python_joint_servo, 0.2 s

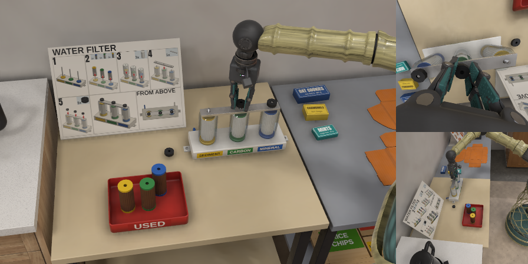R joints 133 66 46 95 106 85 -91, 717 -536 188, 0 0 -100, 92 39 0, 27. Torso joints 563. Camera 135 426 1132, 44 -57 -70, -78 -63 2
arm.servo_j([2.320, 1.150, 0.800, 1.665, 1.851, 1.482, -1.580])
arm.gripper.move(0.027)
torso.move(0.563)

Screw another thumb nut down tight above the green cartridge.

arm.servo_j([2.317, 1.150, 0.797, 1.667, 1.849, 1.476, -1.567])
arm.gripper.move(0.017)
